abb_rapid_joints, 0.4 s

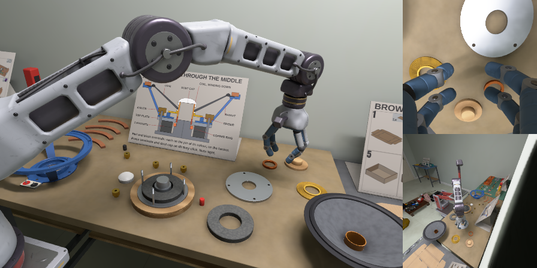R joints 49 56 49 0 76 -115, 801 -559 113, 0 1 -100, 40 92 1, 38, tips 18 -27 147, 18 27 147, -18 27 147, -18 -27 146. Torso joints 330. Base. Camera 108 -482 488, 87 21 -45, 26 -96 5
MoveAbsJ [48.7,55.6,48.6,0.4,76.1,-115.1], vmax, fine, tool0;
g_MoveTo 37.8;
Set_thumb [18.4,-27.2,146.8];
Set_index [18.4,26.7,146.8];
Set_middle [-18.4,27.0,147.0];
Set_ring [-18.4,-26.9,146.4];
Set_torso [330.0];
Set_base [0.0,0.0,0.0];

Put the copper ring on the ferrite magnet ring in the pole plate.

MoveAbsJ [48.7,55.6,48.4,0.4,76.2,-115.1], vmax, fine, tool0;
g_MoveTo 38.0;
Set_thumb [18.4,-26.6,146.8];
Set_index [18.4,27.6,147.0];
Set_middle [-18.4,27.2,147.0];
Set_ring [-18.4,-26.9,146.0];
Set_base [0.0,-28.2,0.0];
